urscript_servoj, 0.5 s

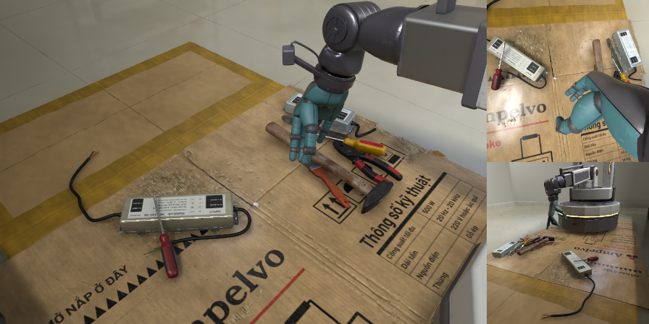R joints 7 80 70 10 -75 36, 603 -2 196, -32 55 -77, 63 -48 -61, 47, tips 15 19 122, 21 83 123, 4 78 123, -16 146 87, -37 119 84. Torso joints 10. Camera 325 434 655, 51 -53 -68, -72 -69 0
servoj([0.1291, 1.3968, 0.070, 0.1721, -1.3006, 0.6369])
rq_move(126)
set_thumb([0.015, 0.019, 0.122])
set_index([0.021, 0.083, 0.123])
set_middle([0.004, 0.078, 0.123])
set_ring([-0.016, 0.146, 0.087])
set_little([-0.037, 0.119, 0.084])
set_torso([0.010])

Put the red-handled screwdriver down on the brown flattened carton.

servoj([0.0971, 1.3965, 0.033, -0.1094, -1.2172, 1.0246])
rq_move(125)
set_thumb([0.015, 0.018, 0.122])
set_index([0.021, 0.084, 0.124])
set_middle([0.004, 0.077, 0.123])
set_little([-0.037, 0.119, 0.083])
